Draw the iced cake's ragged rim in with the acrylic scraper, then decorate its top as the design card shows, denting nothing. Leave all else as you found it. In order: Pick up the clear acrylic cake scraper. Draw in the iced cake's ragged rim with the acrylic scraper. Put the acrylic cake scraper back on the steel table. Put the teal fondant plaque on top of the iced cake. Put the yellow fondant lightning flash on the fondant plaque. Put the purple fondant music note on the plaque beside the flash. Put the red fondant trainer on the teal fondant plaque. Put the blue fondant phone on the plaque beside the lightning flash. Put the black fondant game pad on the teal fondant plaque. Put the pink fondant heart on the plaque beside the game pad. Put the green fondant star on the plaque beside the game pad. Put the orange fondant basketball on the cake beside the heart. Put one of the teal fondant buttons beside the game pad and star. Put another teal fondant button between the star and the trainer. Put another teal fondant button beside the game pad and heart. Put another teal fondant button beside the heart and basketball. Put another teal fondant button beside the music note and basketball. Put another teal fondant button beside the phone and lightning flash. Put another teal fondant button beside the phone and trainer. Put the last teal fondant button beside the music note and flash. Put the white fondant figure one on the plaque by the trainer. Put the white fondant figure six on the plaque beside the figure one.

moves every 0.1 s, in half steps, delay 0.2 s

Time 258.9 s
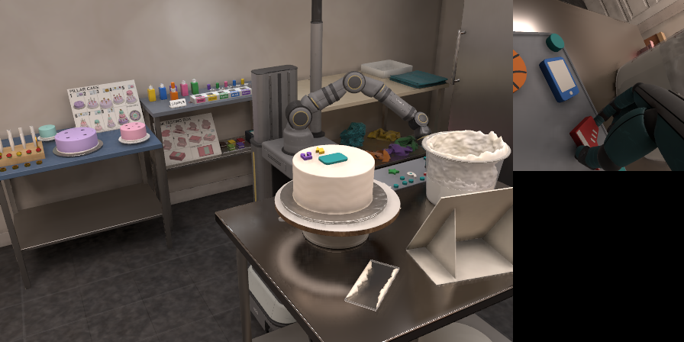C525 R676720704484598488561500421017t513519604i513560605m505537561e599633745

R498468500m500500497
R498458498
R500448498
R500448498m500500498
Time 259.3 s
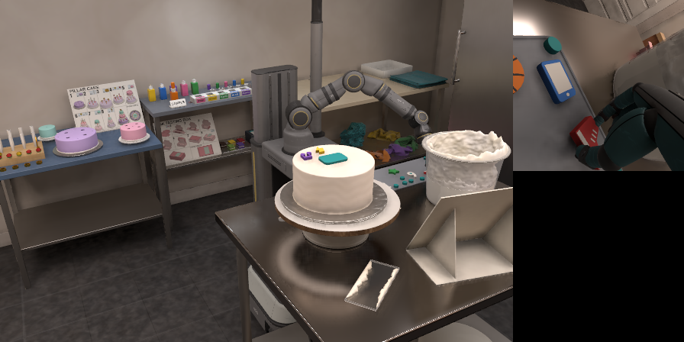C525 R676718704484598488561500421017t513519604i513559605m505537558e598632745

R500460498
hold
Rt500510498m500500498
hold
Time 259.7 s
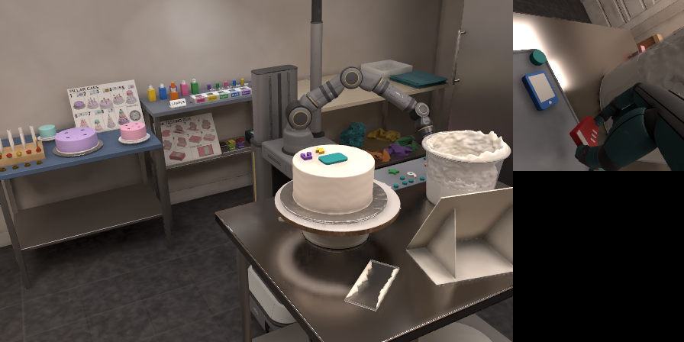C525 R676709704485598488561500421017t513519604i513559605m505537555e596628745

hold
hold
R486480503
R471460510
